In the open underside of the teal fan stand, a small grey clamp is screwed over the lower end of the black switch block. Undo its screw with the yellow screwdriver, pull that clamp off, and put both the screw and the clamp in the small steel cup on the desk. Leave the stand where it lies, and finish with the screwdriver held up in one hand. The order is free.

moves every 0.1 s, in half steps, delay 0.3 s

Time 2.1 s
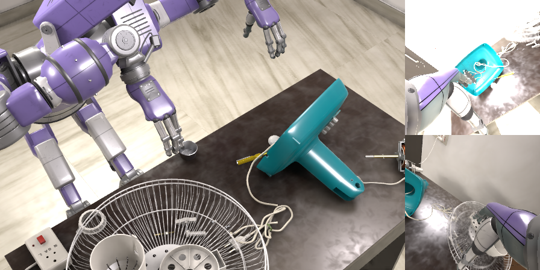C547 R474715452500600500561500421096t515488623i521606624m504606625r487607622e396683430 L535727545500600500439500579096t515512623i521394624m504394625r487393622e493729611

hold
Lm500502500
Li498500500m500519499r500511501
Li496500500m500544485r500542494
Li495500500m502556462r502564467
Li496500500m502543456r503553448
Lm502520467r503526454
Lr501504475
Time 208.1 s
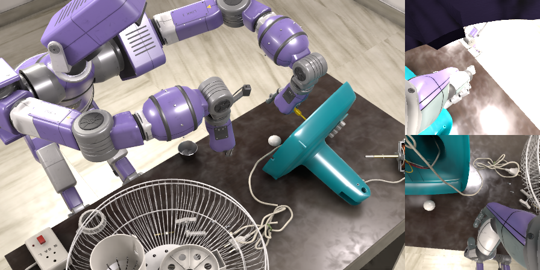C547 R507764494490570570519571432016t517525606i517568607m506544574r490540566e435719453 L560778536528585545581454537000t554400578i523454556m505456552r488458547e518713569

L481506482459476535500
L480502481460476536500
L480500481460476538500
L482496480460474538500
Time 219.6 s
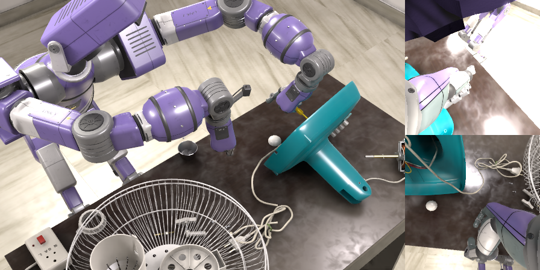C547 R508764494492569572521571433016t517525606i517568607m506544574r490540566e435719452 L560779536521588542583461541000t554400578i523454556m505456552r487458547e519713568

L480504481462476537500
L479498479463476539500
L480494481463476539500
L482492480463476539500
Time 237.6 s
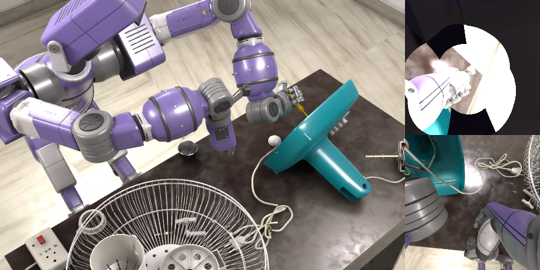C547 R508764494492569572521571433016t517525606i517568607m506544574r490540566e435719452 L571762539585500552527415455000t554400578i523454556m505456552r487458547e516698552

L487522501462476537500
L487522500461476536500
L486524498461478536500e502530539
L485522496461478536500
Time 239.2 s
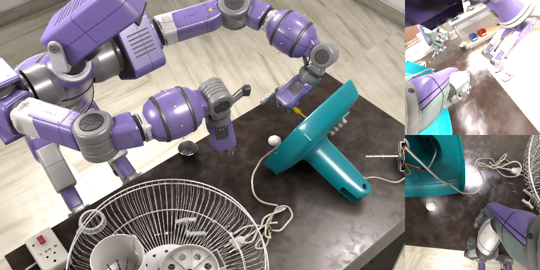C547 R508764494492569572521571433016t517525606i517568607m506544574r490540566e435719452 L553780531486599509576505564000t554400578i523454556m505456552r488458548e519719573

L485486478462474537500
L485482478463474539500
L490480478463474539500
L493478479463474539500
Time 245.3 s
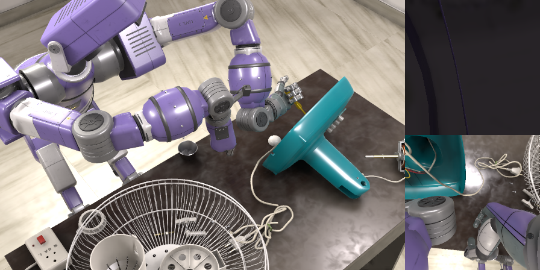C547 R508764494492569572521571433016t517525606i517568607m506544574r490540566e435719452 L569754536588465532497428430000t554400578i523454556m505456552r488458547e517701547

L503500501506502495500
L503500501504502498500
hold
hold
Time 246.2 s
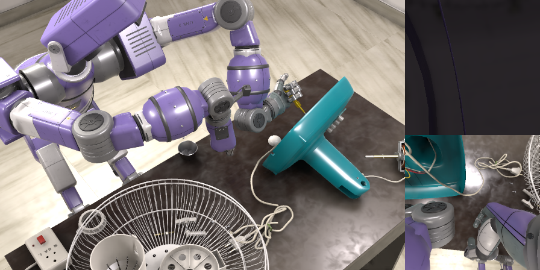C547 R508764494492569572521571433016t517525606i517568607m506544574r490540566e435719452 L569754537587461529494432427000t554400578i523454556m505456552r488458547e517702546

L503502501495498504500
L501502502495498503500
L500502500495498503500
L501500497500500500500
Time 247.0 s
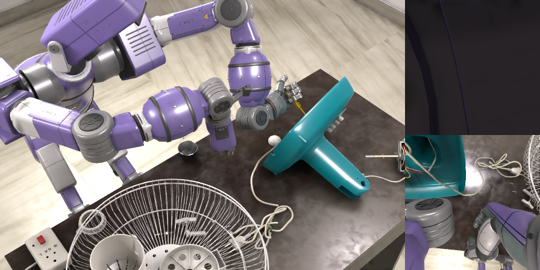C547 R508764494492569572521571433016t517525606i517568607m506544574r490540566e435719452 L570755537588465532497429430000t554400578i523454556m505456552r488458547e517701547

hold
L501500497501500497500
L501498497505502496500
L501496497505502496500
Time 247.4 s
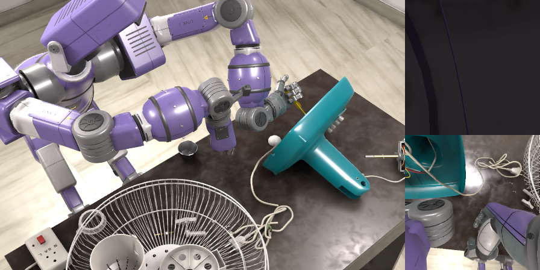C547 R508764494492569572521571433016t517525606i517568607m506544574r490540566e435719452 L570755537588465531497429429000t554400578i523454556m505456552r488458547e517701547

L499496498505502496500
L500500500500498500500
L501502502497496503500
L503502503495498504500
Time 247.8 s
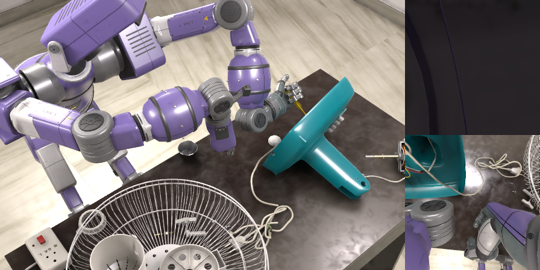C547 R508764494492569572521571433016t517525606i517568607m506544574r490540566e435719452 L570754536588461529494432427000t554400578i523454556m505456552r488458547e517702546

L503502501496498502500
hold
L501500497501500497500
hold
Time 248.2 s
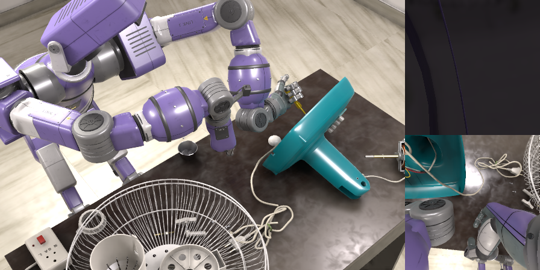C547 R508764494492569572521571433016t517525606i517568607m506544574r490540566e435719452 L570755537588464531496430429000t554400578i523454556m505456552r488458547e517701547

hold
L500500500500500500500
hold
hold
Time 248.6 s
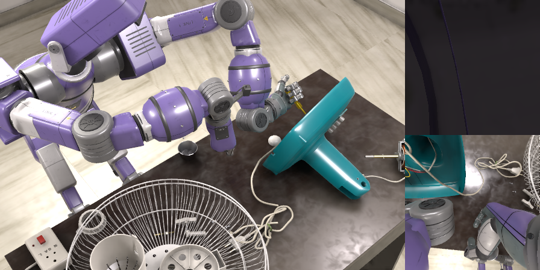C547 R508764494492569572521571433016t517525606i517568607m506544574r490540566e435719452 L570755536588463530496430429000t554400578i523454556m505456552r488458547e517702546

L501500502498498501500
L501500502495498504500
L501502502495498504500
L501502502495498504500
L503500501500500500500
L502496499505502496500
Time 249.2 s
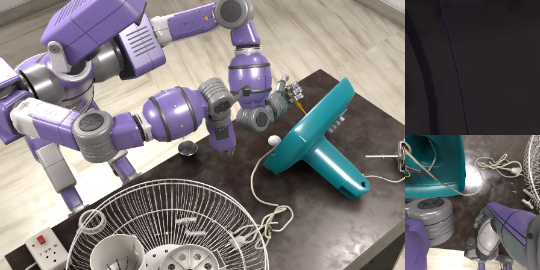C547 R508764494492569572521571433016t517525606i517568607m506544574r490540566e435719452 L570755537588465532497429430000t554400578i523454556m505456552r488458547e517701547

L499496498505502496500
L499498498503502497500
hold
hold
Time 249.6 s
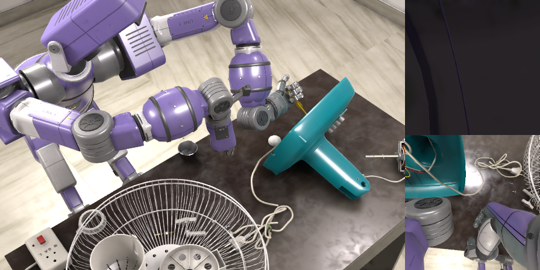C547 R508764494492569572521571433016t517525606i517568607m506544574r490540566e435719452 L571755537588464531496430429000t554400578i523454556m505456552r487458547e517701547

hold
hold
L500502500498498501500
L500504500497498503500
L501504502497498503500
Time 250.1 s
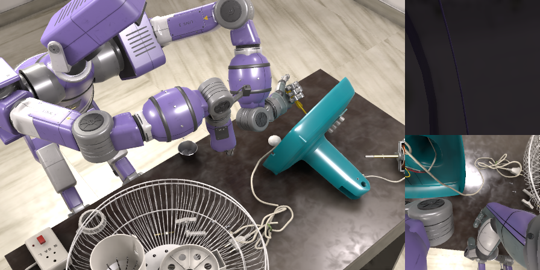C547 R508764494492569572521571433016t517525606i517568607m506544574r490540566e435719452 L571754537588463530495430429000t554400578i523454556m505456552r487458547e517701546

L503504501495498504500
hold
L503502501496498502500
L502500499500498500500
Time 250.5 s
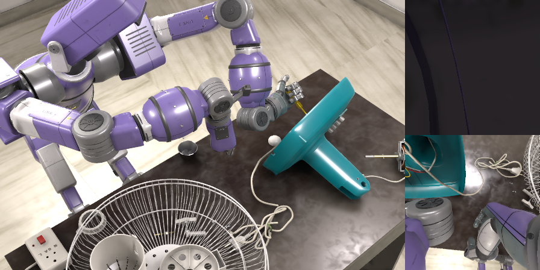C547 R508764494492569572521571433016t517525606i517568607m506544574r490540566e435719452 L571755537588466532498428430000t554400578i523454556m505456552r488458547e517701547

L501498497505500496500
L501498497505502496500
hold
hold
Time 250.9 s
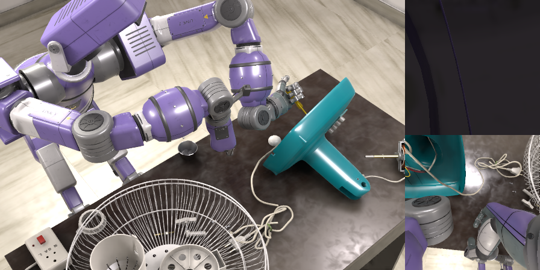C547 R508764494492569571521571433016t517525606i517568607m506544574r490540566e435719452 L571755537588466533498428430000t554400578i523454556m505456552r488458547e517701547

L498500496505502496500
L497498495508506490500
L498500496509506485500
L497502499504506485500
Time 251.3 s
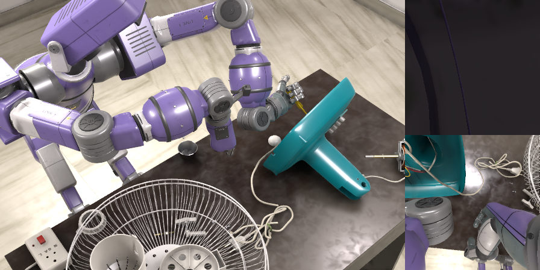C547 R508764494492569571521571433016t517525606i517568607m506544574r490540566e435719452 L571755536588463530495430428000t554400578i523454556m505456552r488458547e517702546

L497502499503504488500
L497502499503502492500
L500500500500500500500
L503500501499498507500
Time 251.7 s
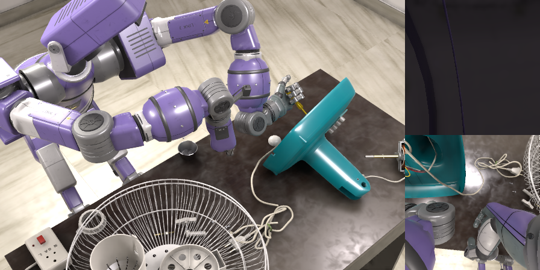C547 R508764494492569571521571433016t517525606i517568607m506544574r490540566e435719452 L570755536585453525485434427000t554400578i523454556m505456552r488458547e518703543

L502500499499496507500
L502500499500498504500
hold
L500500500499500503500
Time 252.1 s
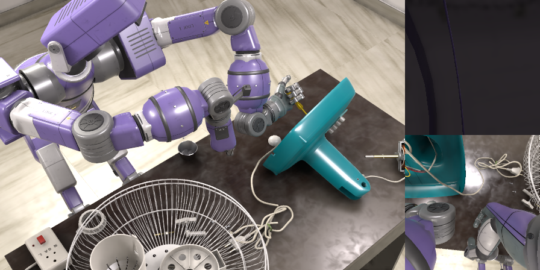C547 R508764494492569571521571433016t517525606i517568607m506544574r490540566e435719452 L570755536586456527488433427000t554400578i523454556m505456552r488458547e518703544

hold
hold
L502506504493494508500
L503510507483490517500
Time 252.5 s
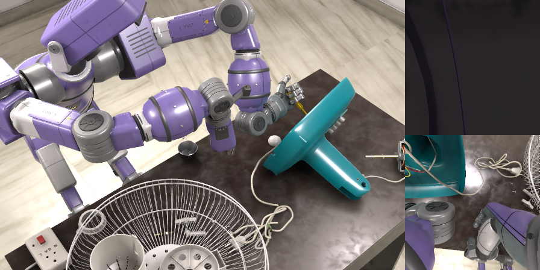C547 R508764494492569572521571433016t517525606i517568607m506544574r490540566e435719452 L571755536586457527489432427000t554400578i523454556m505456552r488458547e518703544

L503516512475484527500
L502520514467478533500
L498524514464476537500
L495524513462476537500
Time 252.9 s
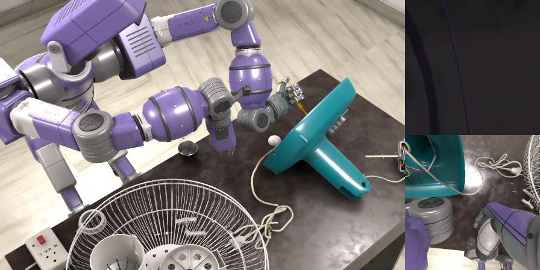C547 R508764494492569572521571433016t517525606i517568607m506544574r490540566e435719452 L571758538588474540506423437000t554400578i523454556m505456552r488458547e518702549

L493524510462476537500
L492524506460476536500
L489524505460474536500
L486524504462476537500
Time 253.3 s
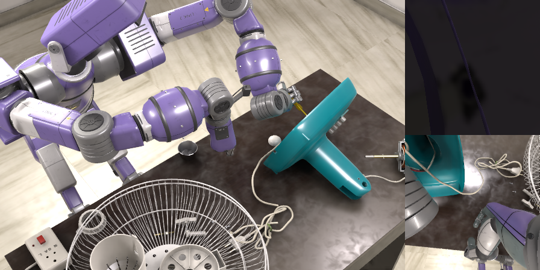C547 R508764494492569572521571433016t517525606i517568607m506544574r490540566e435719452 L570765541581512557537414465000t554400578i523454556m505456552r488458547e518703558

L485524500462476537500
L486522498461476536500
L485522496460476536500
L484522494457478535500
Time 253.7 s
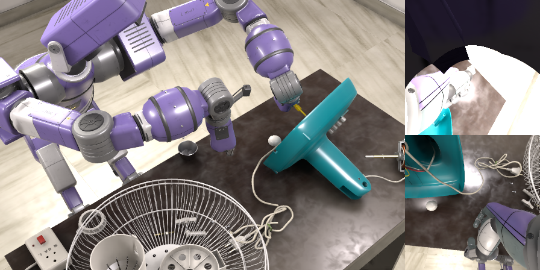C547 R508764494492569572521571433016t517525606i517568607m506544574r490540566e435719452 L566771542562548562563422498000t554400578i523454556m505456552r488458547e517706566

L482520491459478535500
L480518490459476535500
L481514487460476536500
L481512487460476536500
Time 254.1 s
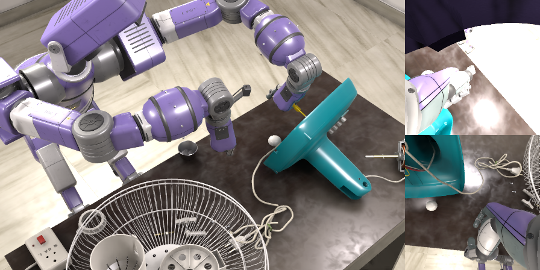C547 R508764494492569572521571433016t517525606i517568607m506544574r490540566e435719452 L562776540539575553577442526000t554400578i523454556m505456552r488458547e518711571

L482510484459478535500
L481508482459476535500
L480504481459476535500
L479498479460474536500
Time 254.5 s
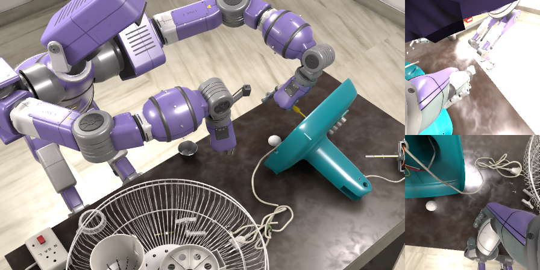C547 R508764494492569572521571433016t517525606i517568607m506544574r490540566e435719452 L556780536508595531581475553000t554400578i523454556m505456552r488458548e518716574

L482494480460474538500
L484490479460476538500
L485488478462476537500
L485486476462472537500
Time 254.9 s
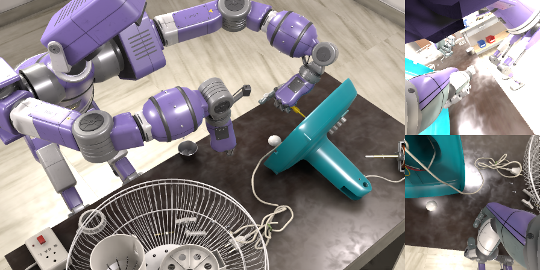C547 R508764494492569571521571433016t517525606i517568607m506544574r490540566e435719452 L550780530475597498570519569000t554400578i523454556m505456552r488458548e518721574

L487484477460472538500
L491480480462472537500
L492478477460470538500
L494476478463470539500
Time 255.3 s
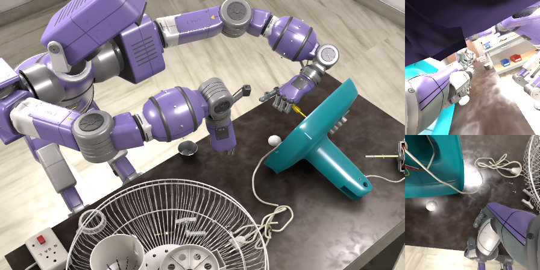C547 R508764494492569571521571433016t517525606i517568607m506544574r490540566e435719452 L547777525455585471550550571000t554400578i523454556m505456552r488458548e519727575

L497474479465472538500
L500472480467470537500
L501474484473474532500
L502480490480482523500
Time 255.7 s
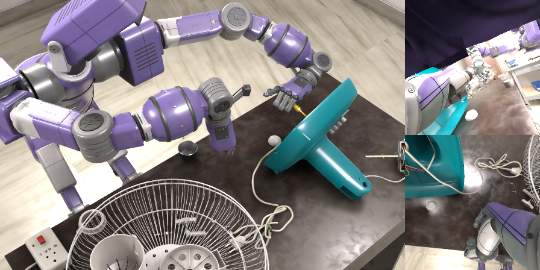C547 R508764494492569572521571433016t517525606i517568607m506544574r490540566e435719452 L545770518443554438512580559000t554400578i523454556m505456552r488458547e518732578

L502488495488490512500
hold
hold
hold
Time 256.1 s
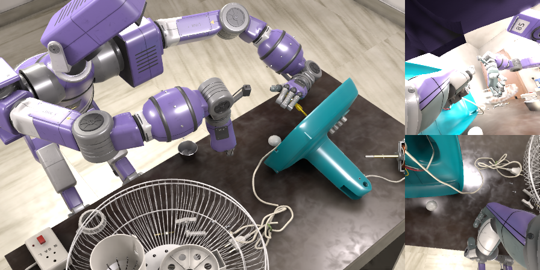C547 R508764494492569572521571433016t517525606i517568607m506544574r490540566e435719452 L545766516443537427494587549000t554400578i523454556m505456552r488458547e516733581

L500502504509506491500
L497504508518514487500
L497502508518512487500
L498502505513508490500
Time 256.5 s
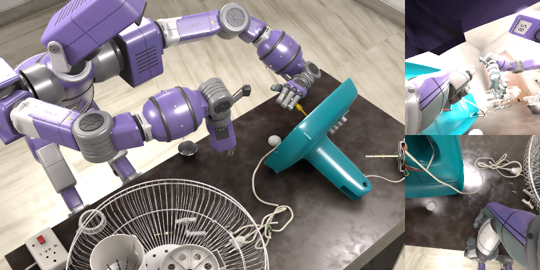C547 R508764494492569572521571433016t517525606i517568607m506544574r490540566e435719452 L545767516442542431498585553000t554400578i523454556m505456552r488458547e516733581

L498502505509508491500
L498500505508508494500
L496498506508506494500
L497500508509506491500e497502508
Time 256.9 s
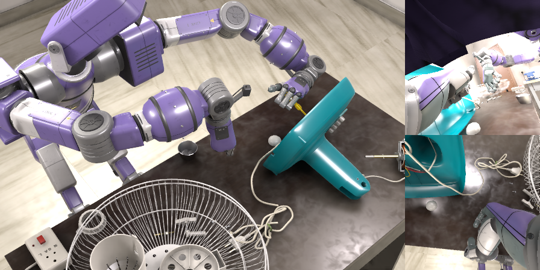C547 R508764494492569572521571433016t517525606i517568607m506544574r490540566e435719452 L545767518440551438507580560000t554400578i523454556m505456552r488458547e517731580

L498510514516514482500
L499520522525526469500
L504528533539540447500
L511536543553550429500
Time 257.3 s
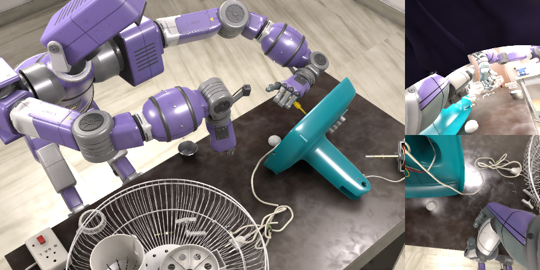C547 R508764494492569572521571433016t517525606i517568607m506544574r490540566e435719452 L544769521441564450521572567000t554400578i523454556m505456552r488458547e517731580

L522534547563552422500
L531528543567552421500
L538512540571552421500
L541496536574548426500e497468495
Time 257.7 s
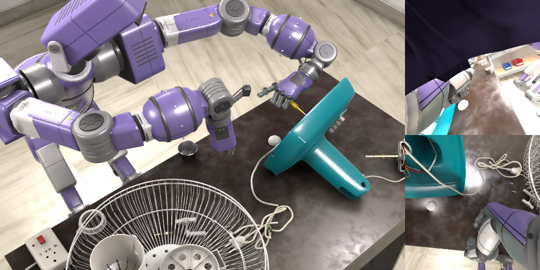C547 R508764494492569572521571433016t517525606i517568607m506544574r490540566e435719452 L548778532474597499570519569000t554400578i523454556m505456552r488458547e518724578

L540480530576546427500e500464485
L539470522575544430500e502462475
L537462514577546429500e504462465
L532460507577544429500e505466458
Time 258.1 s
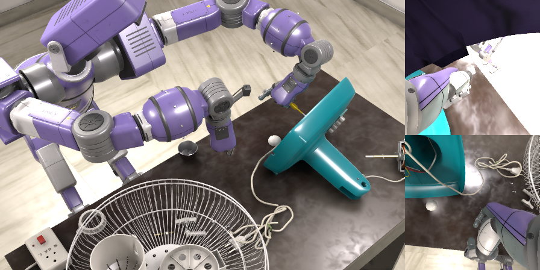C547 R508764494492569572520571433016t517525606i517568607m506544574r490540566e435719452 L559776541534581548579448531000t554400578i523454556m505456552r488458547e517716576

L527458496576546427500e505464445
L523458487575548430500e501450422
L518460481566544438500e497446407
L511466482555536448500e496464416
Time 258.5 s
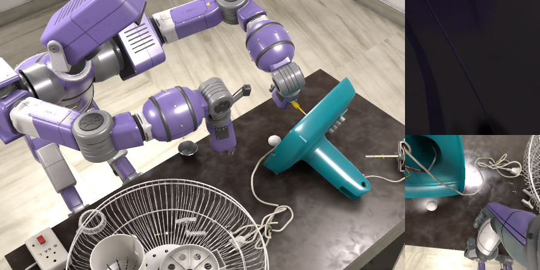C547 R508765494492569571521571433016t517525606i517568607m506544574r490540566e435719452 L567766543576527560548415477000t554400578i523454556m505456552r488458547e518709568

L505478487540526464500
L502486490528518476500
L499492494514510487500
hold
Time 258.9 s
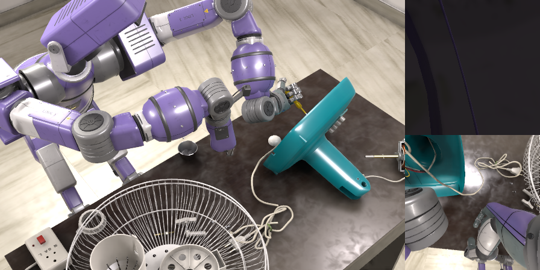C547 R508764494492569571521571433016t517525606i517568607m506544574r490540566e435719452 L571757538589473537503423436000t554400578i523454556m505456552r488458547e517701551

hold
hold
hold
L503500501
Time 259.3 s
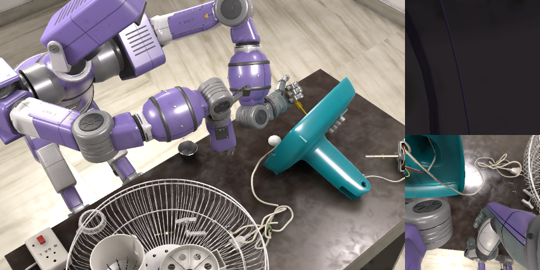C547 R508764494492569572521571433016t517525606i517568607m506544574r490540566e435719452 L571755537589466531496427431000t554400578i523454556m505456552r488458547e517701549

hold
L504500500502500499500
hold
L501500497503502497500
L500498496505502496500
L501500497502500499500
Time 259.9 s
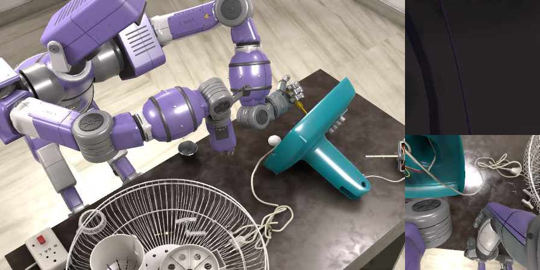C547 R508764494492569572521571433016t517525606i517568607m506544574r490540566e435719452 L571755537589465530496428431000t554400578i523454556m505456552r488458547e518702549

L503504501495496504500
L502506504493496508500
L501504502494496507500
L500500500498498501500
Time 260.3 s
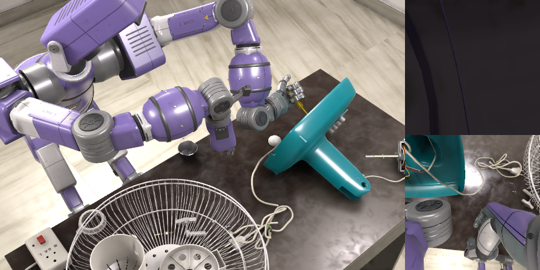C547 R508764494492569572521571433016t517525606i517568607m506544574r490540566e435719452 L571755537589465531496428430000t554400578i523454556m505456552r488458547e518702548

L501498497502502495500
hold
L502500499502500499500
hold
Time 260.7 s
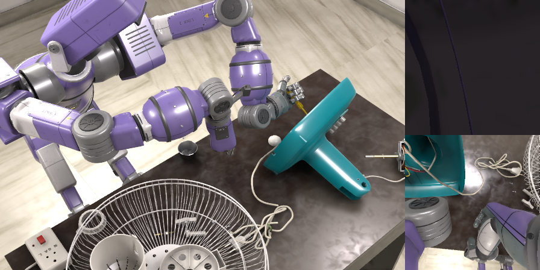C547 R508764494492569572521571433016t517525606i517568607m506544574r490540566e435719452 L572756537589467532497427432000t554400578i523454556m505456552r488458547e518702549

hold
L499498498501500497500
L501496497504502494500
L501496497506502493500
L501498497
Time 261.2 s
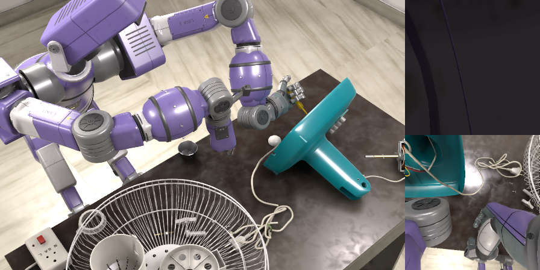C547 R508764494492569571521571433016t517525606i517568607m506544574r490540566e435719452 L572756537589466531497428431000t554400578i523454556m505456552r488458547e518702548

L500500500500500500500
L500502500497498503500
L501502502495496504500
L503502501495496504500
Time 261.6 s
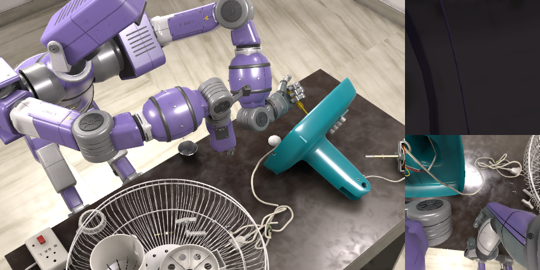C547 R508764494492569572521571433016t517525606i517568607m506544574r490540566e435719452 L572755536588463529493430429000t554400578i523454556m505456552r488458547e518702547

L502500499498500501500
L501498497503502497500
hold
hold
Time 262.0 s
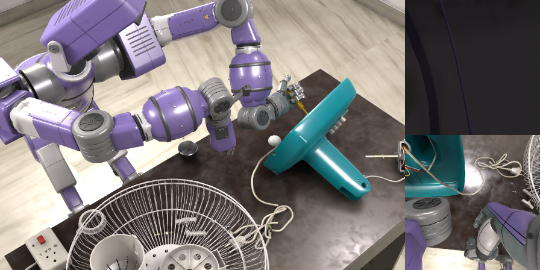C547 R508764494492569572521571433016t517525606i517568607m506544574r490540566e435719452 L572755537589466531496428431000t554400578i523454556m505456552r488458547e518702548

hold
L501502502498500501500
L501502502497498503500
L501502502496496506500
L503502501496498506500
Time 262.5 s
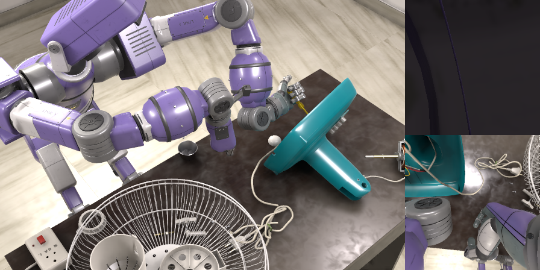C547 R508764494492569572521571433016t517525606i517568607m506544574r490540566e435719452 L572755537588464530495428430000t554400578i523454556m505456552r488458547e518702548

hold
hold
hold
L499506503492494506500
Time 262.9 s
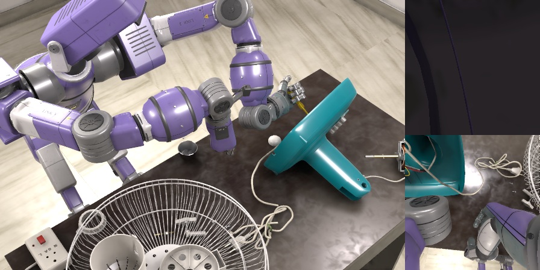C547 R508764494492569572521571433016t517525606i517568607m506544574r490540566e435719452 L572756537589468532498427432000t554400578i523454556m505456552r487458547e518702549

L499512507483488515500
L499520512474482525500
L497524512466478531500
L494526511463476535500
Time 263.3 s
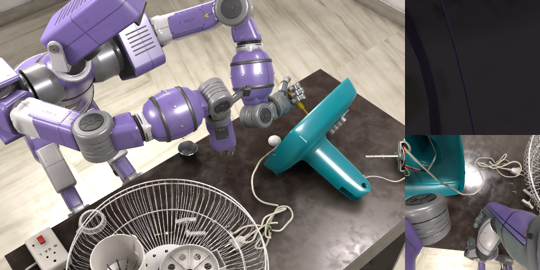C547 R508764494492569572521571433016t517525606i517568607m506544574r490540566e435719452 L572758538589478539508421439000t554400578i523454556m505456552r487458547e518702551

L493526510463476535500
L492526506463476535500
L489526505464476537500
L488524503464476537500
